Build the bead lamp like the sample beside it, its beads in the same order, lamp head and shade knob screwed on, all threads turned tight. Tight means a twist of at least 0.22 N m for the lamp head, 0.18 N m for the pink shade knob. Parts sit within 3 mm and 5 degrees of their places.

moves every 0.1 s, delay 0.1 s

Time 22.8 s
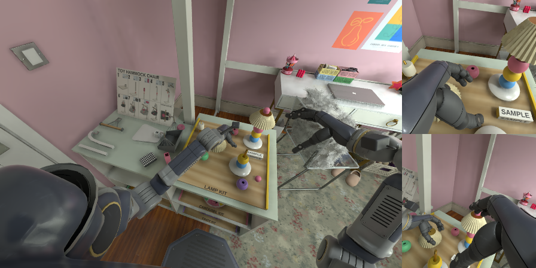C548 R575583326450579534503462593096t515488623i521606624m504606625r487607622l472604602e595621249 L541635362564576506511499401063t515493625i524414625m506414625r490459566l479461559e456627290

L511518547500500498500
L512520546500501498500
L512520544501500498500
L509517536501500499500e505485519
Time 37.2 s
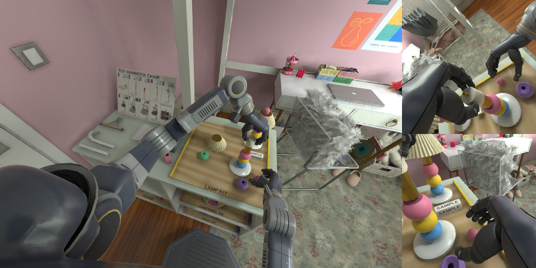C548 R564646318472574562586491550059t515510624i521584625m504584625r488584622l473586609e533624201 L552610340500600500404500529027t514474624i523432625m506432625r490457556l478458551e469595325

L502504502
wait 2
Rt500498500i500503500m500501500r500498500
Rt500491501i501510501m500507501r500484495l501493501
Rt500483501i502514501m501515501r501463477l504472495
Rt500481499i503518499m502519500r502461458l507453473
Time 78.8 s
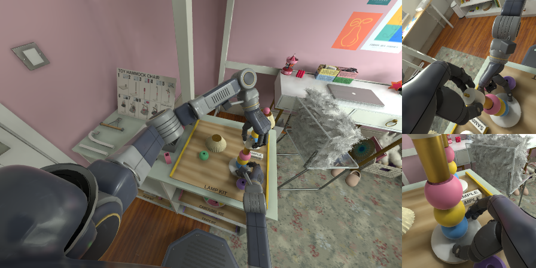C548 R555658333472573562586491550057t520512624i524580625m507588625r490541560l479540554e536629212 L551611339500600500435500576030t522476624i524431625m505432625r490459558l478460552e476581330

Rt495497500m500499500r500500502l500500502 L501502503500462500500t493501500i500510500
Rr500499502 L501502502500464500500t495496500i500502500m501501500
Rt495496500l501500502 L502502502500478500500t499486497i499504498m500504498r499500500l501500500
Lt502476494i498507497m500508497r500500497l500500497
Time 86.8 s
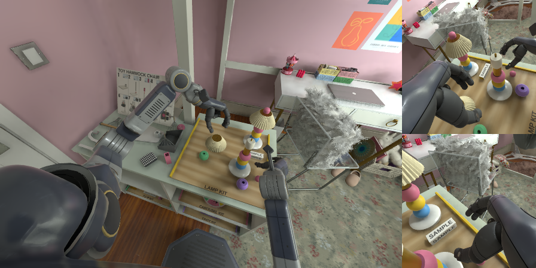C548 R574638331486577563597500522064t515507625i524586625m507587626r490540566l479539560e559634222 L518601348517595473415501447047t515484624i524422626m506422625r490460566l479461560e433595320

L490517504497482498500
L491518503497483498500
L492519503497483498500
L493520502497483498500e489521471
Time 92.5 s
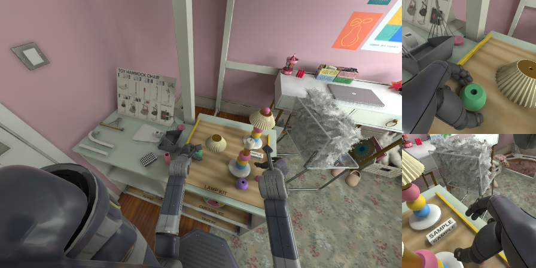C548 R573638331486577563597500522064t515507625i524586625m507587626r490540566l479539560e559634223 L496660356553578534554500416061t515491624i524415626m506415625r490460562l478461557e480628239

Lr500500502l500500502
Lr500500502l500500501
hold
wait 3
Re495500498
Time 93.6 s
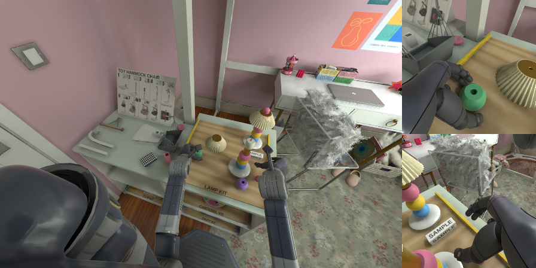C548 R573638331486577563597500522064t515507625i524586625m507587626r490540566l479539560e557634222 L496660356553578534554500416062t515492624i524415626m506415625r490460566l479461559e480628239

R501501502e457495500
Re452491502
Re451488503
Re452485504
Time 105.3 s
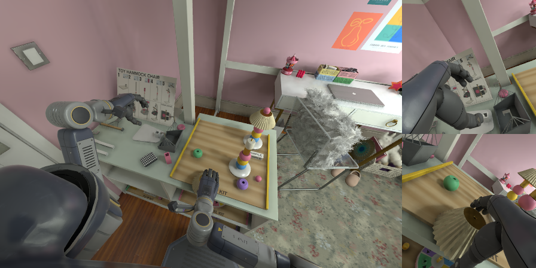C548 R506659312504591540523460589096t514482620i521611622m504611623r488612619l472609599e574632241 L442593357525591534489537408062t515492624i524414626m506415625r490460566l479461559e424622278

hold
R503503500502499500500
R503501500
Rt500508504i500490504m500491503r500493503l500490506
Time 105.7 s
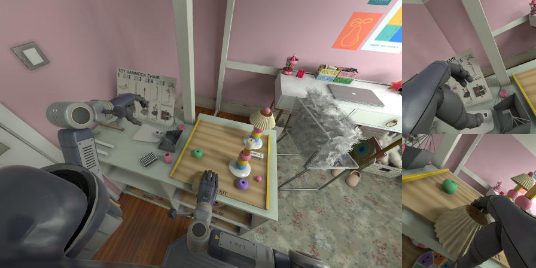C548 R506661312506587549522451584096t515483621i521611622m504611623r488612619l472609599e576631243 L442593357525591534489537408062t515492624i524414626m506415625r490460566l479461559e424622278

R503501499t500512504i500486504m500488503r500489503l500488507
Rt500512503i500499501m500488502r500489502l500489506
Rt500503501i500499500m500501500r500496501l500499500
Rt500506502i499497501m500501500l500503498
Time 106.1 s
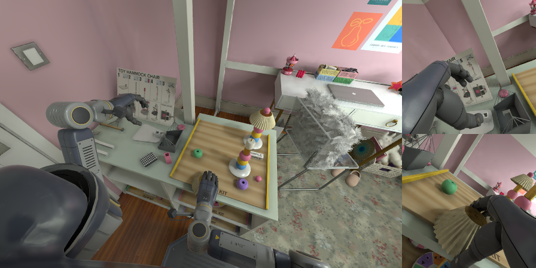C548 R506660312506587549522451584096t515489623i522608623m504605625r488601621l472597606e576630243 L442593357525591534489537408062t515492624i524414626m506415625r490460566l479461559e424622278

Rt500510503i499491503m500498501
Rt500514503i499490503m500495501
hold
Ri500489504m500494501r500499500l500500501
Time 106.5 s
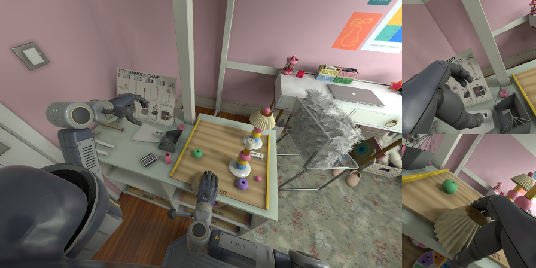C548 R506660312505587549522451585096t515490624i521608623m504606625r488602622l472601604e576631243 L442593358525591534489537408062t515492624i524414626m506415625r490460566l479461559e424622278

hold
hold
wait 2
R504490503499498500500
R506475506499496500500
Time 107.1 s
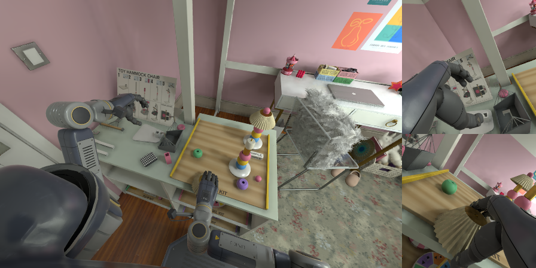C548 R506660312505587549521451585096t515491624i522607624m504605625r488601622l472600604e576631243 L442593358525591534489537408062t515492624i524414626m506415625r490460566l479461559e424622278

R511464508500495501500
R516459509500493501500
R521456510500492500500
R525455510500492500500
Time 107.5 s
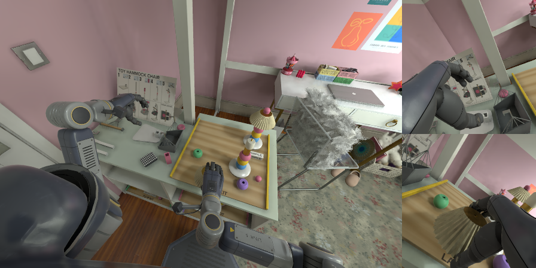C548 R510643316500587549514452587096t515490624i522606624m504604626r488601622l472600604e583628247 L443593357525591534489537408062t515492624i524414626m506415625r490460566l479461559e424622278

R527456510500492500500
R528457511501492500500
R528457512501492500500
R528456512500492500500e515486513
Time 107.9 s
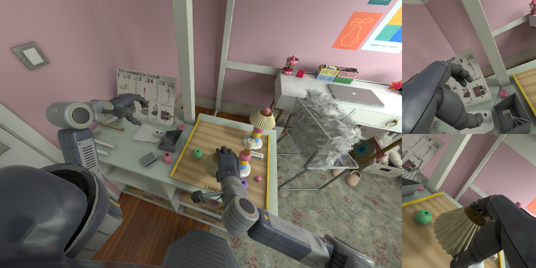C548 R521622320495587549503451587096t515490624i522606624m504604626r488601622l472600604e595621250 L442593357525591534489537408062t515492624i524414626m506415625r490460566l479461559e423622278

R527457511500492500500e516482516
R528459512500492501500e518479516
R534465515500494501500
R539473517500495500500t501514503i498490503m501497500
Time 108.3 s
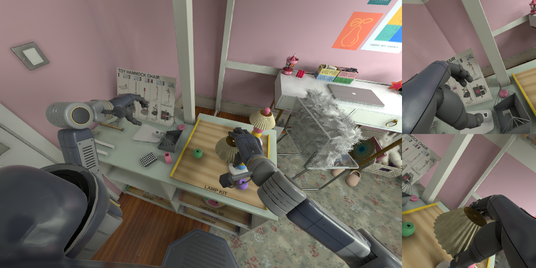C548 R533602325488587548492451587096t515490624i522606624m504604626r488601622l472600604e606612252 L442593357525591534489537408062t515492624i524414626m506415625r490460566l479461559e423622278

R541488518
R540504518
R529520514
R515530507e495511482
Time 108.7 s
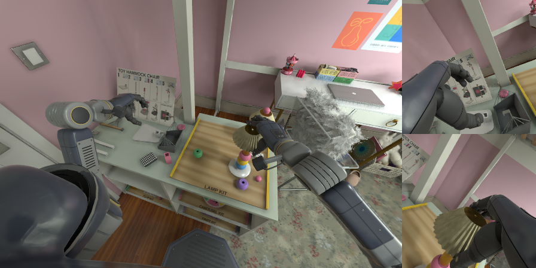C548 R549598333487587548490451587096t515490623i521606624m504604625r488601622l472600604e615606245 L442593357525591534489537408062t515492624i524414626m506415625r490460566l479461559e423622278

R507531503
R505527502
R504517502
hold
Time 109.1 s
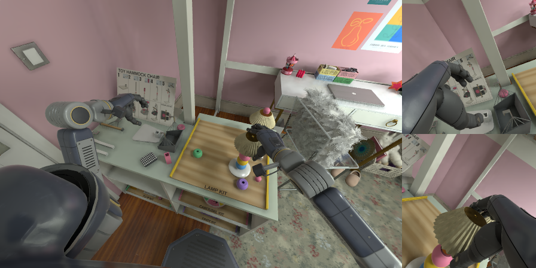C548 R552610334487587548490451587096t515490623i521606624m504604625r488601622l472600604e613611235 L442593357525591534489537408062t515492624i524414626m506415625r490460566l479461559e423622278

hold
hold
R501503500
R501504499499500501500
R502505500
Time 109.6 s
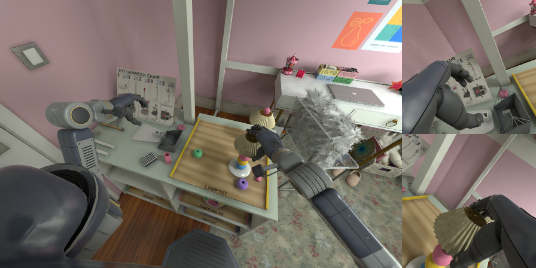C548 R552611334487587547490451587096t515490623i521606624m504604625r488601622l472600604e613611234 L442593357525591534489537408062t515492624i524414626m506415625r490460566l479461559e423622278

R502506500
R502507501
R502507501
R501507501
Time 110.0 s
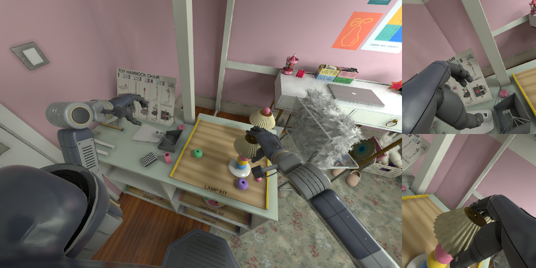C548 R552613334486587547490452587096t515490623i521606624m504604625r488601622l472600604e612612233 L442593357525591534489537408062t515492624i524414626m506415625r490460566l479461559e423622278

R501507500
R502506500t499514503i500491503
R502506501
R502506501
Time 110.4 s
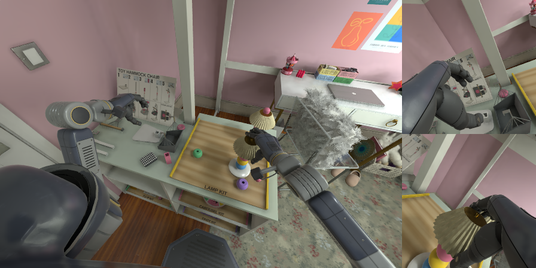C548 R552615334486587547490452587096t515489623i521606624m504604625r488601622l472600604e611613232 L442593357525591534489537408062t515492624i524414626m506415625r490460566l479461559e423622278

hold
hold
hold
Rt501514503i499490503 Le505503498
Le512506503
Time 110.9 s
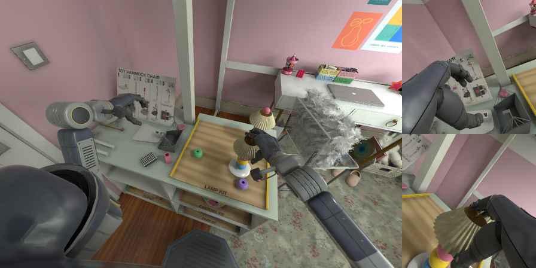C548 R552615334486587547490451587096t514490623i522606624m504604625r488601622l472600604e611613231 L442593357525591534489537408062t515492624i524414626m506415625r490460566l479461559e423622278

Le515506505
Le515505505
Rt501509502i499494502m500498500 L505504500t500499500e515506503
Rt500502500i500499500m500499500 L514510497499499498500t501494500i499502500m500503500r500500499
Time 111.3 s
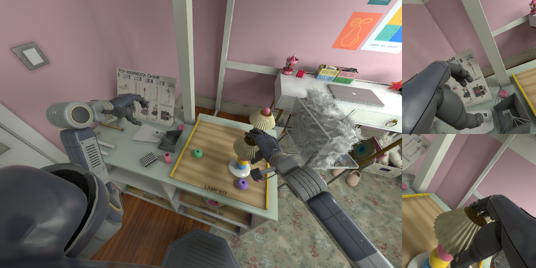C548 R552616334486587547490451587096t514490624i522607624m505605625r488601622l472600604e611613231 L442593358525591534489537408062t515492624i524414626m506415625r490460566l479461559e430624282

Rt500499500i500501500m500501500r500501500l500501499 L525516494498498496500t500499500i499500500m500501500r499500500
Rt500498500i500502499m500503500r500503500l500503498 L535522492496498495500t501493500i500503500m500504500r500500499
Rt500497499i500506497m500504499r500504500l500504497 L541526490496498493500t500501500i500501500m500501500r500500501
Rt500496498i500506496m500506497r500508498l500506496 L543527489496497493500
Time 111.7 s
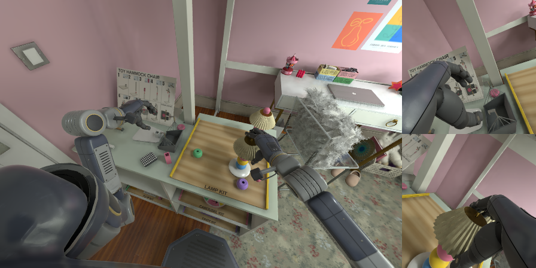C548 R552615334486587547490451587096t514487623i522608623m504606625r488602622l472601604e611613231 L452599355530590531493535407057t515488624i523415626m506417625r490460566l479461559e439629277

R502499499499501500500t500490494i499507494m500506496r500510496l500508495 L543527489496497493500m500499500
R503489494497501500500t501494497i499508493l500505497 L543527489496497493500t500502500
R508481489495500499500t501498499i500504496l500503498 L543528489496497493500
R521481485492501498500i500499501l500501499e520477510 L543528489496497493500
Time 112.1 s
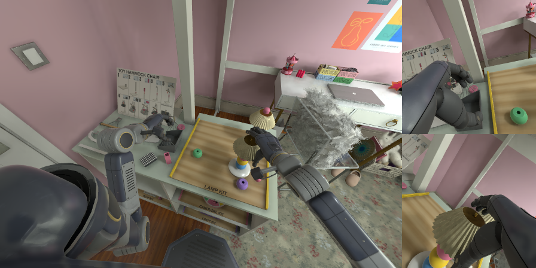C548 R552613333487588546491453588096t514479618i521614619m504613621r488612619l472610599e611612233 L471611349539588528501530405057t515489624i523417626m506417625r490460566l479461559e454634262

R532488484490502498500 L543528489496497492500
R541503488490502498500t500500499 L543528489496497492500
R545516492490502498500 L543528489496497493500
R545521494490502498500e510486480 L543527489496497493500e518488465
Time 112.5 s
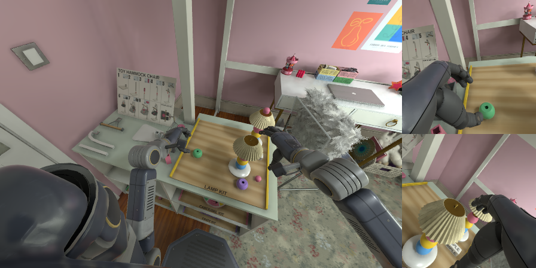C548 R564608326491594534492465593096t515481619i521613620m504613621r488614618l472610598e620603230 L490623344548584525508524403058t515490624i523417626m506417625r490460566l479461559e464632244

R542520495491502498500e509485484 L543527490496497493500e517487468
R533515497493501499500 L543528490496497493500e511487472
R523510498495501499500 L543528489496497493500e504489477
R512506499 L543527489496497492500e498493483
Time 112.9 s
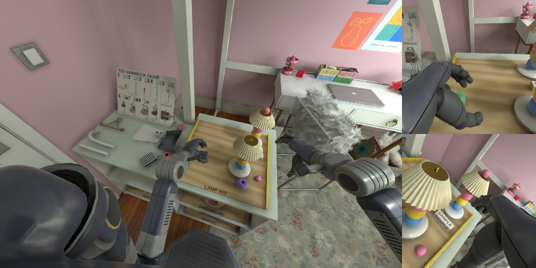C548 R581616323494597522494478597096t515481619i521613620m504613621r488614618l472610598e623597221 L508634339556580523515517403058t515490624i523417626m506417625r490460566l479461559e469628232

L539525490496498493500e495496488
R502502501 L532520492497498495500e496497492
L523514495498498496500
L513507498
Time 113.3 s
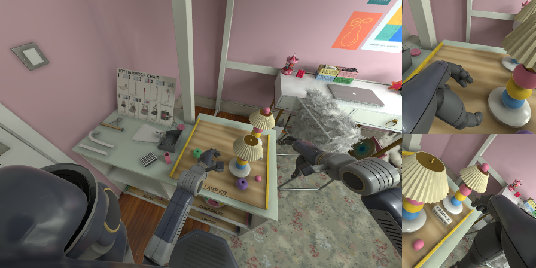C548 R584617323495598520494480598096t515481619i521613620m504613621r488614618l472610598e623596220 L525645334563575521520510403058t515490624i523417626m506417625r490460566l479461559e468627229

hold
hold
hold
Ri500499500
Rt500502501i501497502m500499501r500487502l500497502
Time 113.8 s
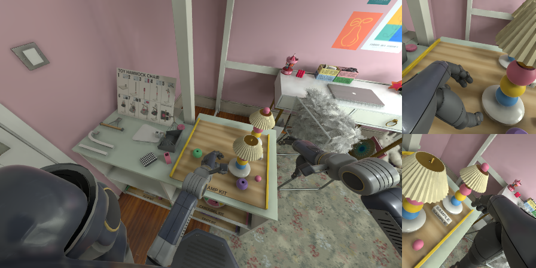C548 R584617323495598520494480598096t515481619i521613620m504613621r488614618l472610598e623596220 L527646333564574521521509403058t515490624i523417626m506417625r490460566l479461559e469626228

Rt500504503i502495503m501496503r500457497l502473510
Rt500507504i503494504m502494504r501433472l506439498
Rm502494503r502442449l507433469
Rr502470453l505457456
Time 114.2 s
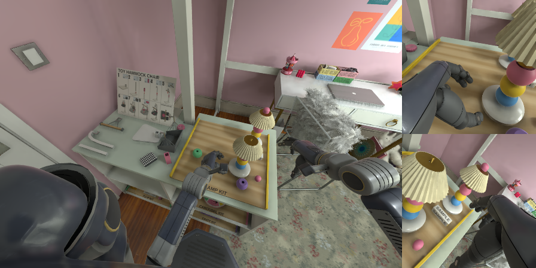C548 R584617323495598520494480598096t515485622i523608623m506609624r489556605l475566605e623596220 L527646333564574521521509403058t515490624i523417626m506417625r490460566l479461559e469626228

Rr501493477l502487466
Rr501500493l501500485
Rt500502500i500498500m500498500r500500497l500501494
R498511500498500500500t500510501i500490501m500489500
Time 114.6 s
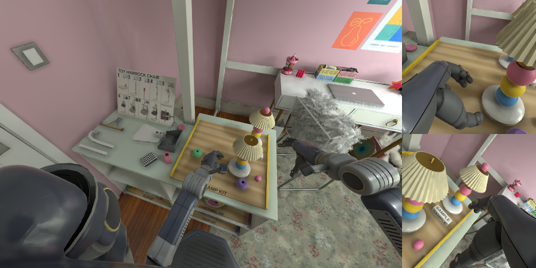C548 R584617323495598520494480598096t515488623i524606624m506606625r490540569l479539562e623596220 L527646333564574521521509403058t515490624i523417626m506417625r490460566l479461559e469626228

R493524498496501499500t500512501i500485501m500487500l500500498
R488536496494501499500t500515501i500486501m500487501
R484544496493501499500t500513500i500488500m500488500
R482548499492502498500t500513500i500488500m500488500
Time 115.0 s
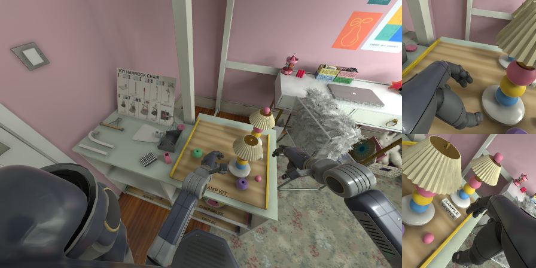C548 R580628321496599513495487599074t515502624i524590626m506592626r490540566l478539560e621600221 L527646333564574521521509403058t515490624i523417626m506417625r490460566l479461559e469626228

R482549503492502498500t500514500i500489500m500488500e488517518
R484541507493501498500t500506500i500494500m500489500
R488529511494501499500t500504500i500495500m500495500
R494517509t500502500i500496500m500496500
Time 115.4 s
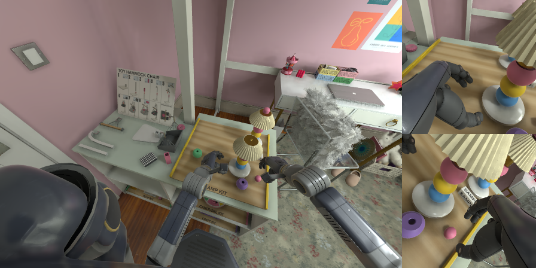C548 R572647322500600502497498600048t515515624i524579626m506578625r490540566l478539559e616607228 L527646333564574521521509403058t515490624i523417626m506417625r490460566l479461559e469626228

R499507504499500500500t500503500i500497500
Rm500497500r500500499
Rt499500500m500499500
Rt500501500
